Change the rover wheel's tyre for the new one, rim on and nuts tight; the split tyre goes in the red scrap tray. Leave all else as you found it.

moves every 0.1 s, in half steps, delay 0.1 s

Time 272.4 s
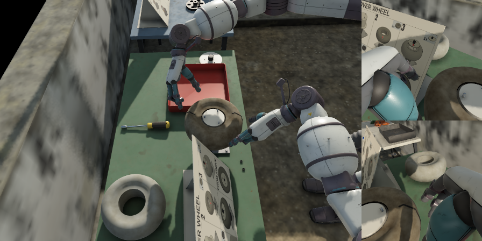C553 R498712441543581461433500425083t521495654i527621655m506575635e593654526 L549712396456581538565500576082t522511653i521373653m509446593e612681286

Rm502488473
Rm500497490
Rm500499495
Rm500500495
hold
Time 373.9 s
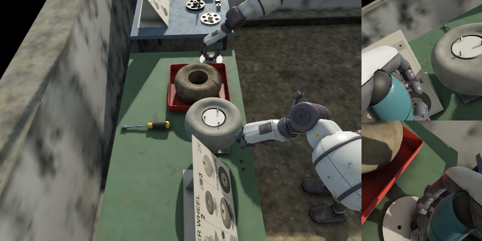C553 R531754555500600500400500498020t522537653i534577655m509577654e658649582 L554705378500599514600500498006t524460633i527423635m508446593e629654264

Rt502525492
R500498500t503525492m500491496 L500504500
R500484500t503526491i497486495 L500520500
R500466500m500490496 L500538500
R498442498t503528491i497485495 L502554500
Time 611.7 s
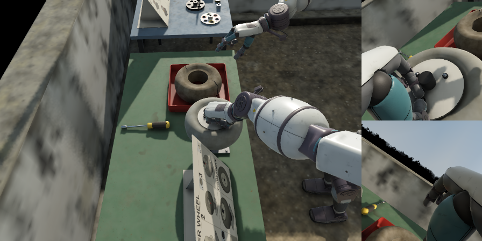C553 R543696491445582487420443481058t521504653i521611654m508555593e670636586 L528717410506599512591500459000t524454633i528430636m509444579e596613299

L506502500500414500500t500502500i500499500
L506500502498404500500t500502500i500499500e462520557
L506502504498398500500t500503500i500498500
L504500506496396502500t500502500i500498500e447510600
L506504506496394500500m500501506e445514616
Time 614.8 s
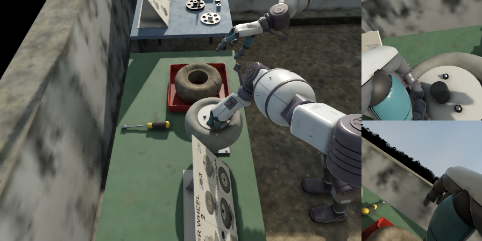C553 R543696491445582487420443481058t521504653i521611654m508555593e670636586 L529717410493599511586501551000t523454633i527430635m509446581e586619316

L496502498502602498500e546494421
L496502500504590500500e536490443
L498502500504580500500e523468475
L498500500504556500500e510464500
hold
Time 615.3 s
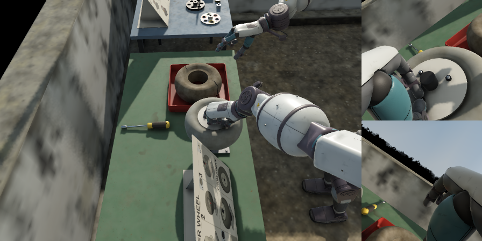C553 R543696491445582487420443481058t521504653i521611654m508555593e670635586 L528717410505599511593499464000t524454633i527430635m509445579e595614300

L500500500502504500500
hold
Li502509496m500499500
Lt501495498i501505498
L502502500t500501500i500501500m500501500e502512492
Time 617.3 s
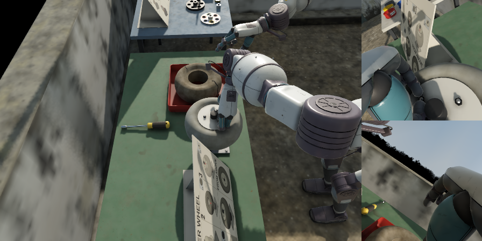C553 R543696491445582487420443481058t521504653i521611654m508555593e670635585 L529718411486599501504500600001t524457633i527426635m509446591e577628340

hold
Lt500499500i500502500m500500502
Lt501495500i501505500m500500501
hold
L500500500500502500500i501505500
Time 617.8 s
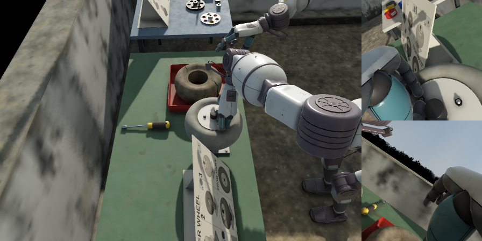C553 R543696491445582487420443481058t521504653i521611654m508555593e670635585 L529717411486599500503501600000t524456633i527428636m508446593e577628340

Lt500501500i500501499
Lt501494497i501507496m500500498
Lt502488493i502512492m500501496
Lt502489494i502511494
L500502500500502498500t502488494i502512494m500500496
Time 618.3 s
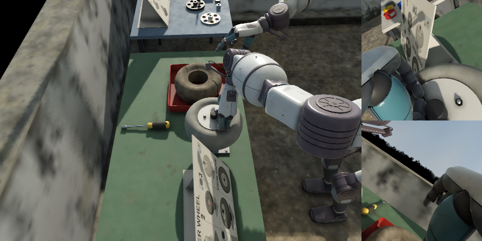C553 R543696491445582487420443481058t521504653i521611654m508555593e670635585 L529717411486599500504500600000t524454633i527430635m508446591e577628340

Lm500500496
L500502500500508500500t503487493i503513493m500500496
L498502498500542500500m500500496
L498502496502578500500t503486492i503514492e518468439
L496502494502596500500t503486492m500499497
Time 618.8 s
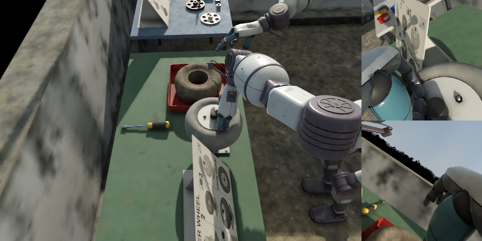C553 R543696491445582487420443481058t521504653i521611654m508555593e670635585 L530717411487599501511501599000t523453633i528430636m508446585e578627337

L494502496502602500500e534466409
L494502496502602500500t503485491i500515491m500499498
L494502498502602500500e545482401
L494502498502602500500t504484491i499516491m500499498e547486407
L494502500502600500500e548492413
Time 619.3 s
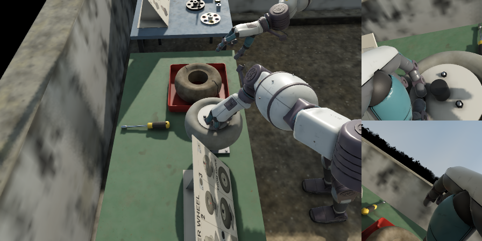C553 R543696491445582487420443481058t521504653i521611654m508555593e670636585 L529718410495599512590500543000t523453633i534431635m508445581e587619314

L494502500504592500500t506483490i497516490e540494433
L496504500504582500500
L496504500502564500500t505481488i500518488m500500499e517482480
L498502498502532500500
L500502498502508498500
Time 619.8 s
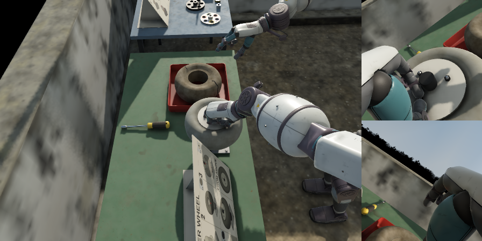C553 R543696491445582487420443481058t521504653i521611654m508555593e670636586 L528717410505599512593500464000t524454634i527430636m508444580e595614300

hold
hold
Lt501488494i500512494
Lt500498499i500502499
Lt500501500i501500500
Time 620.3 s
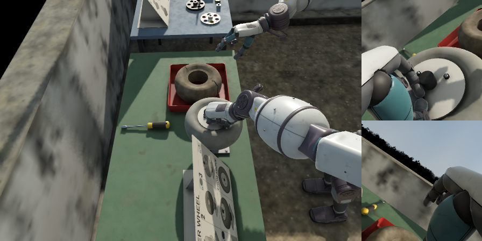C553 R543696491445582487420443481058t521504653i521611654m508555593e670636586 L528717410506599512592500461000t526454634i529430636m508444579e596614299

L502502500500492500500t501501500i501499500e500514494
L504504500500464500500t501502500i501499500e494548492
L506502500500432500500i500498500
L506502500500412500500t500503500i500496500m500500501
L506502504498402500500e458514565
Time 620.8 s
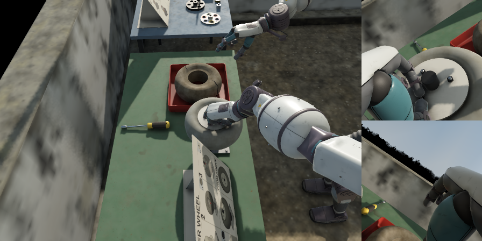C553 R543696491445582487420443481058t521504653i521611654m508555593e670636585 L528718410504599513598499478000t526455634i529428636m508444579e595621299

L504502506498398500500t499502500i499499500m500501505e449504593
L504500506496396502500t499500500m500501507
L504500506494396500500m500501507e449518611
L504502506496396498500t499500500i499501500m500500507e455510615
L504500506496396498500m500500505e463514609
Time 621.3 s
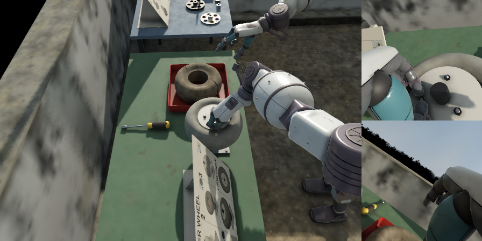C553 R543696491445582487420443481058t521504653i521611654m508555593e670636585 L529718410490599511570499572001t525458634i528426636m508446586e583626320

L502500508494396498500t499500500i499500500e471522599
L502502506494422498500m500500502e480518575
L502500504496464500500
L502500500m500500501
hold
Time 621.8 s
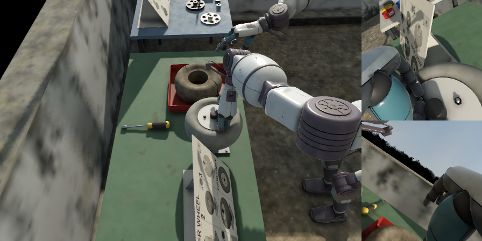C553 R543696491445582487420443481058t521504653i521611654m508555593e670635585 L529718412486599501504500600001t524457633i527426636m508446591e577629339

hold
Lt501500500
Lt500498500i500503500m500500501
Lt500495500i500505500
Li500505500
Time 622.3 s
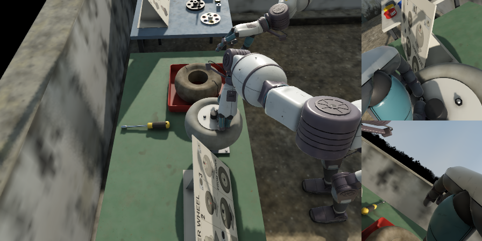C553 R543696491445582487420443481058t521504653i521611654m508555593e670635585 L529718411486599500503500600000t524457633i527427636m508446592e577629340

Lt500496500i500500499
L498502502500502498500t500501500i500502499
Lt502493496i502508496m500500498
L500502500t502489493i503514493m500501496
Lt502490494i502513494
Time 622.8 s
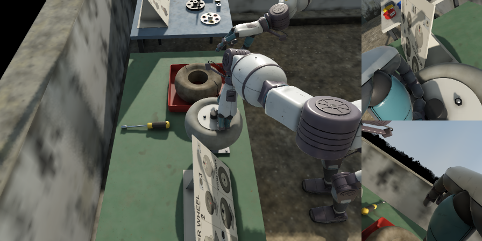C553 R543696491445582487420443481058t521504653i521611654m508555593e670635585 L529717411487599500504500600000t524453633i527429636m508446592e577629340

Lt502489493i502513493m500500496
L498502502500502500500t502488493m500500496
L500502502500512500500t502487493i503513493m500500496
L498502498500546500500i503514493m500500496e509474470
L496502496502580500500
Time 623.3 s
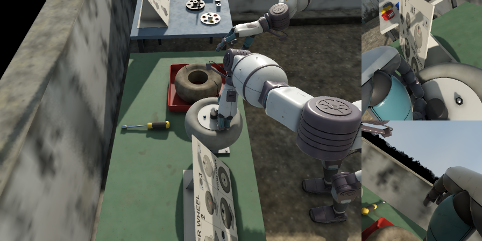C553 R543696491445582487420443481058t521504653i521611654m508555593e670635585 L530717411487599500506500600000t524454633i527429636m509446586e577629339

L496502496502596500500t502486492i501515491m500499497e526462423
L496502494502602500500
L496502496502604500500e543476399
L496502496502602500500t501484491i497516490m500499499e545482399
L496502494502602500500t502483491i497516490m500499499e549490401
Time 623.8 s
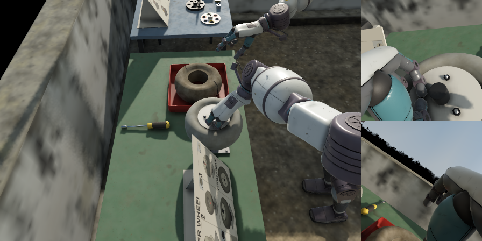C553 R543696491445582487420443481058t521504653i521611654m508555593e670636586 L529718411493599510581500558000t525454633i533431636m509445582e584620319

L496502492504600500500e549496409
L496502492504590500500t502482490i499517489m500500499e542494429
L498504492504582500500e531488455
L496504492504562500500t501481488i503520487m500500498e521486471
L498502492504530500500e512492486
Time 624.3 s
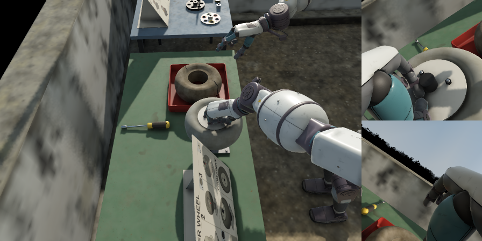C553 R543696491445582487420443481058t521504653i521611654m508555593e670635586 L528717411504599512596499474000t527454634i528430637m509445580e594616301

hold
hold
hold
L500500498t497480488
hold
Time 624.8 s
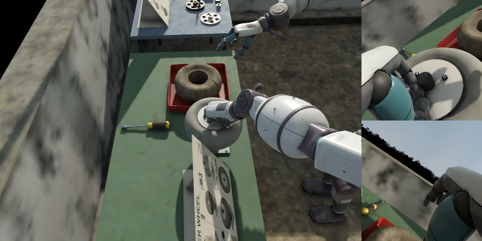C553 R543696491445582487420443481058t521504653i521611654m508555593e670635585 L528717411506599513592499462000t529454634i527430637m509444579e596615299

hold
hold
L500500500500500500500
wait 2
Lt496481488
Lt498485492i504516491
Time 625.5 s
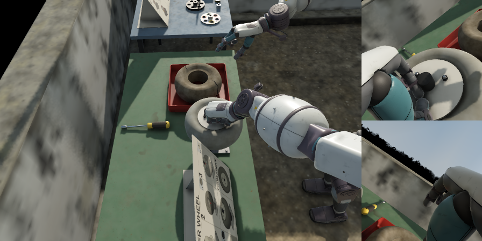C553 R543696491445582487420443481058t521504653i521611654m508555593e670635585 L528717411506599513593499463000t528454634i527430637m509444579e595615300

L500502496t498495497i501506497
L500502494t500501500i500499500
hold
L500502496500496500500t500501500
L502504498500466500500t500502500i500498500e494542494
L504502500498434500500t500504500i499496500
L506502500498414500500t499506500i499492500m500501504
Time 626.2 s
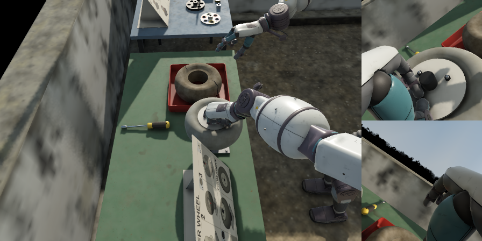C553 R543696491445582487420443481058t521504653i521611654m508555593e670635585 L528718410505599513596499472000t529456634i527428636m509444579e595618298

L506502504498402502500t497508499i499490499m500501508e458518565
L504500506498396502500t497505499m500502509e449508593
L504500508496394500500t497503500m500500508
L504500506494416500500i499500500m500500506e458510589
L504500504494460500500i500502500m500499504
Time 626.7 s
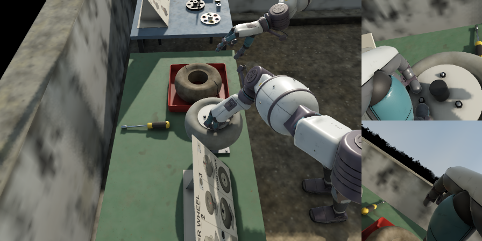C553 R543696491445582487420443481058t521504653i521611654m508555593e670635585 L529717410492599513581498559011t526463633i526418635m509446588e585625315

L502498502496488500500t499500500
L500500500498498500500m500500501
Lm500500501
L500500500500492500500t500497500i500503500
L500500500500476500500t500496500i500505500
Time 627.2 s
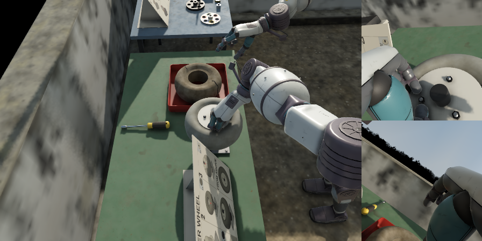C553 R543696491445582487420443481058t521504653i521611654m508555593e670635585 L529718411490599509569500572010t524464633i526420635m509446592e583625322

L500500502500464500500i501505500
L500500504498462500500t500497500i501505500e485510540
L500502502498470500500t500498500i501505500
Lt500498500i500505500
Lt500497500i500505500
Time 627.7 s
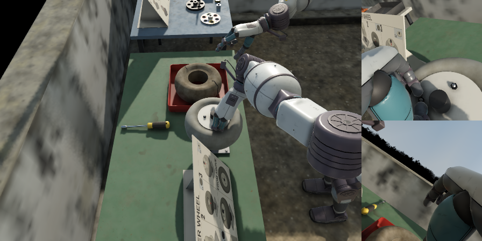C553 R543696491445582487420443481058t521504653i521611654m508555593e670635585 L529718411488599506546500589003t524459633i527427635m509446593e580628328

Lt500496500i500502500
Lt500496500i500499500
Lt500496500
L500500500500502500500t500496500
Lt501498498i501504498m500500499
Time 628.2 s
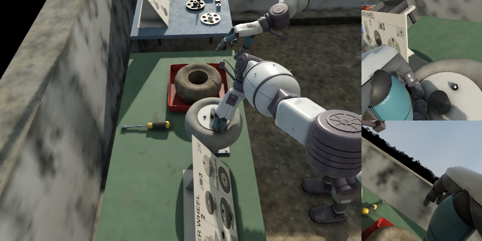C553 R543696491445582487420443481058t521504653i521611654m508555593e670635585 L529718411488599506545500589000t524455634i527429635m509446593e580628329

Lm500500498
Lt501498498i501505499m500500497
L500500500500502500500m500500497
Lt500495498m500500497
L498502500500516500500i500505498
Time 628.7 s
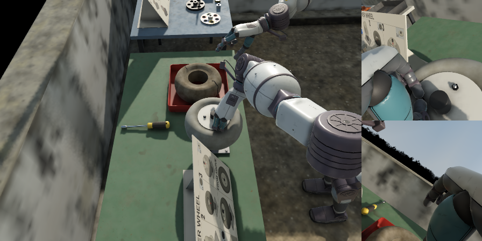C553 R543696491445582487420443481058t521504653i521611654m508555593e670635585 L529717410488599506547500589000t525455633i528430635m509446590e580628328

L498502500500542500500t500494497m500500498e513484466
L498502498500562498500t501493497i501506497
L498502496502572498500e530482429
L498502496502558500500t501492496i502507496m500500498
hold
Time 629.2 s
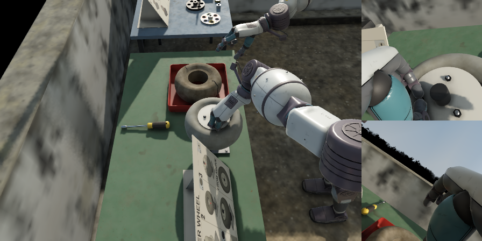C553 R543696491445582487420443481058t521504653i521611654m508555593e670635585 L529717410492599510578500562000t525455633i527430636m509445587e584625318

L500502502502506500500t500491496i501509496
hold
L500502502500500500500t500490495i501510495m500500499
Lt501495498i501505498
Lt501500500i501500500m500500501
Lt500501500i500499500m500500501
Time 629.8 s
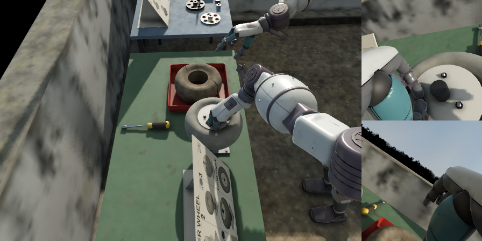C553 R543696491445582487420443481058t521504653i521611654m508555593e670635585 L529717410493599511585500552000t525455634i528430636m509446586e586624314

L502502502
L502502502500484500500t500502500i500498500
L502500504500456500500t500502500e481504541
L502500504500454500500t500505500i500494500
L500498504498476500500t500508500i499491500m500500503
Lt500506500m500500505
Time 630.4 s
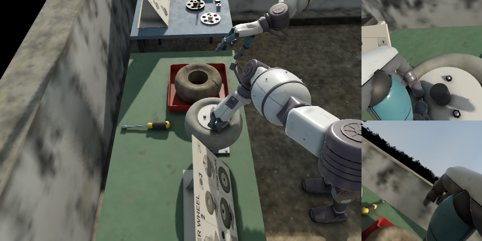C553 R543696491445582487420443481058t521504653i521611654m508555593e670635585 L529718411490599510570500572002t524458633i527425636m509445586e583625320

Lt500504500i499496500m500500505
L500500498m500500504
hold
hold
hold
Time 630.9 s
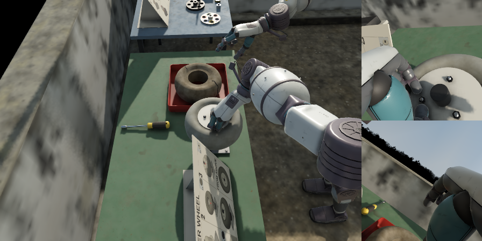C553 R543696491445582487420443481058t521504653i521611654m508555593e670635585 L529717410490599509569500572011t524464633i526419636m509446592e583626321

Li500501500
L500490498t500503500i499497500
L500476500t500507501i499494499
L500456498t500509500i499491499
L502440490498504502500t500511502i499490501e513460480
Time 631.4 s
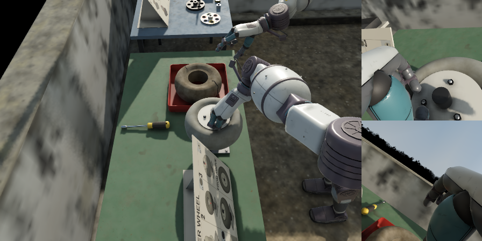C553 R543696491445582487420443481058t521504653i521611654m508555593e670635585 L529714411490599509569500572017t524468634i525416635m509446592e583624321

L507442464494516508500t498511507i498490507e527456457
L516458430490532518500t497511513i497490512e548464413
L521474401489542524500t497509514i497489516e567478384
L523482389487548526500t499509512i498489512e584488370
L523488389487548526500t502512507i500493506e600498361
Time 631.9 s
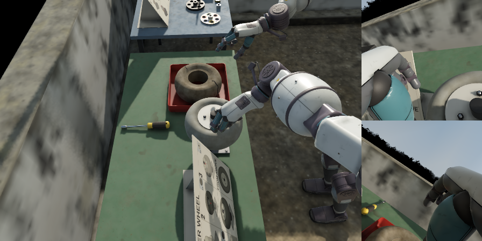C553 R543696491445582487420443481058t521504653i521611654m508555593e670635586 L532702394477597505584517552043t521485648i521397651m509446592e593615303

L523490395487546524500i500493502e612512363
L523488401487544524500t503507501e623524371
L523492403489542524500e635534378
L519490407491540522500t498501500
L518494413491538520500t497500500e645566402
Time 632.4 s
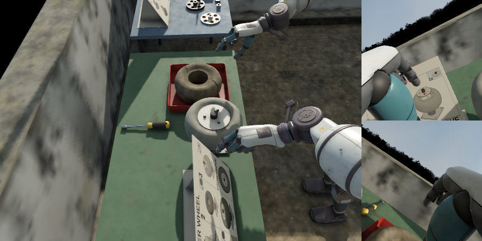C553 R543696491445582487420443481058t521504653i521611654m508555593e670635586 L537698366458590507590542510059t525496653i521388655m509446592e624618268

L516492422493534520500e644576416
L512496432492528516500e624568439
Re500504498 L508496442494524512500e603552459
L505496458496518510500
L503496470498512508500
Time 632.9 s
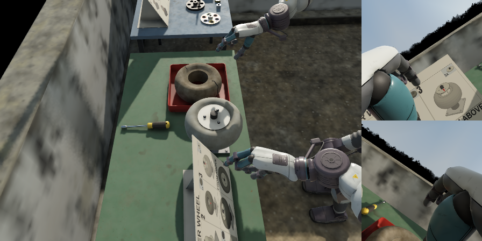C553 R543696491445582487420443481058t521504653i521611654m508555593e670636586 L540696348447584513582554482058t522496653i521388655m509446592e658635249

L502500486
L500502494502502500500
hold
hold
hold
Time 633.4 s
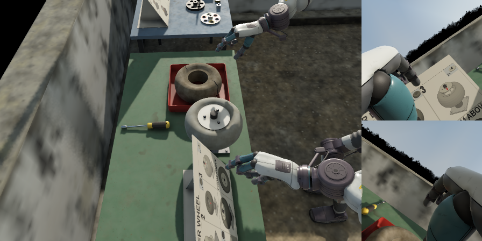C553 R543696491445582487420443481058t521504653i521611654m508555593e670636586 L541696346446583515580556478058t522496653i521388655m509446592e665637247

hold
hold
hold
hold
hold
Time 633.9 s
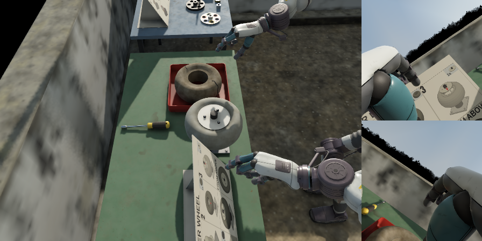C553 R543696491445582487420443481058t521504653i521611654m508555593e670636586 L540696346446583515580556478058t522496653i521388655m509446592e664637247

hold
hold
hold
hold
hold
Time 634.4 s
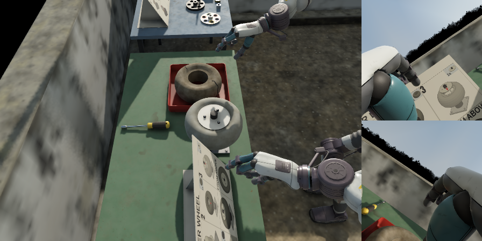C553 R543696491445582487420443481058t521504653i521611654m508555593e670636586 L540696346446583515580556478058t522496653i521388655m509446592e664637247

done
